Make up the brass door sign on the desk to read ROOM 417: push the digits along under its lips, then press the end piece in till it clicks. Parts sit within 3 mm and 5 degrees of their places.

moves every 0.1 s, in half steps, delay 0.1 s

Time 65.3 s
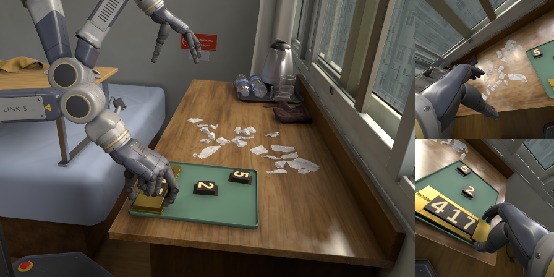C524 R470604398501600502599499488061t515505624i523581625m506580625r490543556l478542551e366563394 L475549486500600500401500483096t515512623i521394624m504394625r487393622l472396602e412558459

R491448488t500499500r500498506l501498506
R484444473r500499503l500499503
R477444457t500502500l500500503
R475448451r500498503l500500502
R475456453
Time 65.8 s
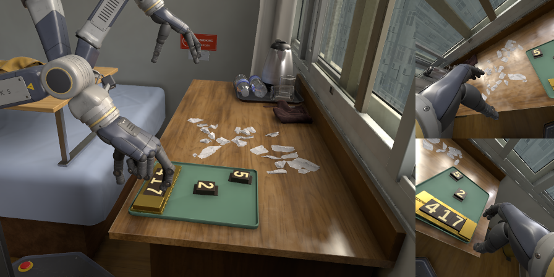C524 R466589391501600502599499488073t515503624i523590625m506590625r490541561l478540557e366563394 L475549486500600500401500483096t515512623i521394624m504394625r487393622l472396602e412558459

R480468465r500499503l500500502
R487478479r500500502l501500501
R493488490l501500501
Rr500501501
Rr500501501
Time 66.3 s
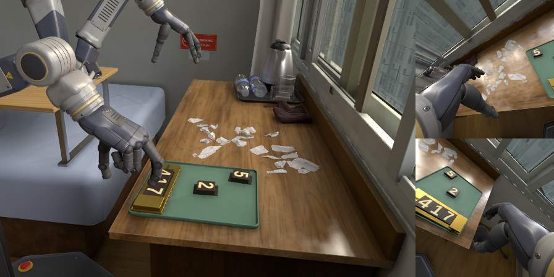C524 R463583384501600502599499488072t515503624i523590625m506590625r490539565l479540559e367563396 L475549486500600500401500483096t515512623i521394624m504394625r487393622l472396602e412558459

hold
hold
hold
hold
hold
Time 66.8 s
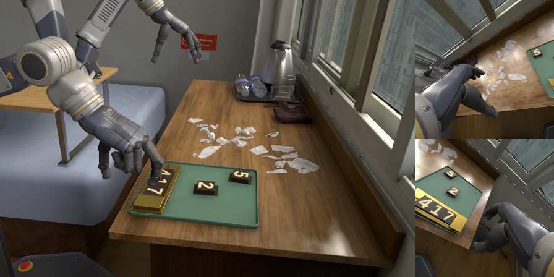C524 R463583384501600502599499488072t515503624i523590625m506590625r490540566l479540559e367563396 L475549486500600500401500483096t515512623i521394624m504394625r487393622l472396602e412558459

hold
hold
hold
hold
hold
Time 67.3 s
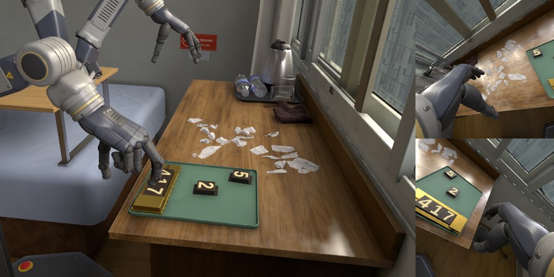C524 R463583384501600502599499488072t515503624i523590625m506590625r490540566l479540559e367563396 L475549486500600500401500483096t515512623i521394624m504394625r487393622l472396602e412558459

done
